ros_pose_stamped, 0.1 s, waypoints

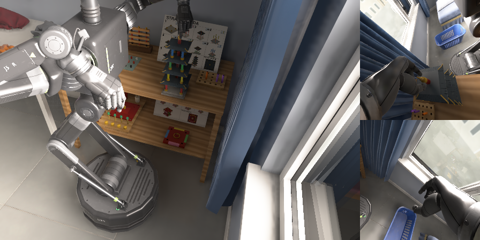R 206 -335 1231, 0 0 -100, 100 8 0, 23, tips 15 20 125, 15 73 125, 7 44 74, -10 40 66, -22 39 59. L 244 391 1122, -1 -3 -100, -40 92 -2, 13, tips 15 -27 125, 15 -66 126, 7 -45 65, -10 -42 58, -22 -41 52. Base. Camera 503 -854 1757, -12 70 -70, 97 24 8
right_pose: {position: {x: 0.2060, y: -0.3354, z: 1.2306}, orientation: {x: 0.677, y: 0.736, z: 0.001, w: 0.002}}
right_gripper: {position: 0.0233}
right_thumb: {thumb_x: 0.0147, thumb_y: 0.0201, thumb_z: 0.1248}
right_index: {index_x: 0.0152, index_y: 0.0733, index_z: 0.1255}
right_middle: {middle_x: 0.0066, middle_y: 0.0436, middle_z: 0.0740}
right_ring: {ring_x: -0.0102, ring_y: 0.0401, ring_z: 0.0657}
right_little: {little_x: -0.0216, little_y: 0.0392, little_z: 0.0593}
left_pose: {position: {x: 0.2443, y: 0.3911, z: 1.1225}, orientation: {x: 0.204, y: -0.979, z: 0.012, w: 0.005}}
left_gripper: {position: 0.0131}
left_thumb: {thumb_x: 0.0146, thumb_y: -0.0271, thumb_z: 0.1246}
left_index: {index_x: 0.0148, index_y: -0.0658, index_z: 0.1259}
left_middle: {middle_x: 0.0066, middle_y: -0.0448, middle_z: 0.0654}
left_ring: {ring_x: -0.0104, ring_y: -0.0417, ring_z: 0.0584}
left_little: {little_x: -0.0218, little_y: -0.0409, little_z: 0.0524}
base: {forward: 0.0000, left: 0.0000, turn_left: 0.000}

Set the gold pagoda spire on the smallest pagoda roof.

right_pose: {position: {x: 0.2061, y: -0.3358, z: 1.2305}, orientation: {x: 0.673, y: 0.739, z: 0.003, w: 0.001}}
right_thumb: {thumb_x: 0.0145, thumb_y: 0.0193, thumb_z: 0.1238}
right_index: {index_x: 0.0151, index_y: 0.0737, index_z: 0.1254}
right_middle: {middle_x: 0.0066, middle_y: 0.0436, middle_z: 0.0741}
right_ring: {ring_x: -0.0103, ring_y: 0.0400, ring_z: 0.0657}
right_little: {little_x: -0.0213, little_y: 0.0392, little_z: 0.0593}
left_pose: {position: {x: 0.2458, y: 0.3917, z: 1.1556}, orientation: {x: 0.204, y: -0.979, z: 0.012, w: 0.006}}
left_gripper: {position: 0.0328}
left_thumb: {thumb_x: 0.0146, thumb_y: -0.0119, thumb_z: 0.1246}
left_index: {index_x: 0.0148, index_y: -0.0810, index_z: 0.1259}
left_middle: {middle_x: 0.0066, middle_y: -0.0442, middle_z: 0.0706}
left_ring: {ring_x: -0.0093, ring_y: -0.0391, ring_z: 0.0626}
left_little: {little_x: -0.0207, little_y: -0.0389, little_z: 0.0571}
base: {forward: 0.0000, left: -0.0001, turn_left: 0.000}
